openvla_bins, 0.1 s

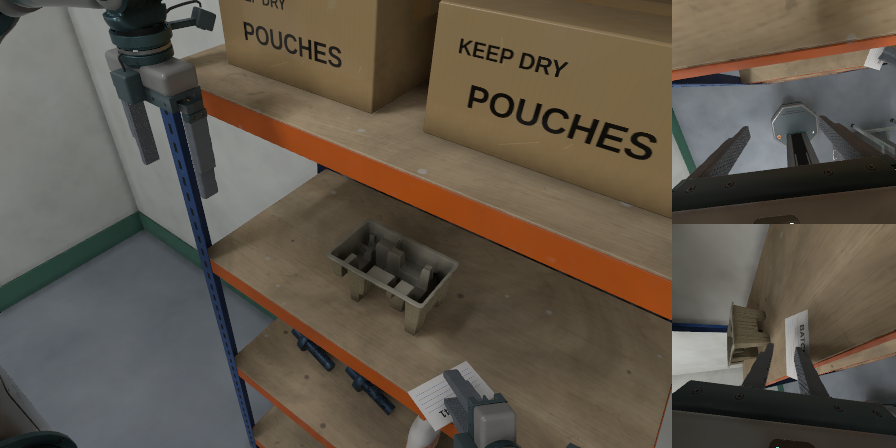R 189 268 748, -11 -19 98, 7 98 20, 38. L -231 -78 677, 0 77 64, 78 40 -48, 128. Camera 721, 0 -77 -64

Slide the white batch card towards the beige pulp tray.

128 126 126 128 128 128 79 128 128 128 128 128 128 255
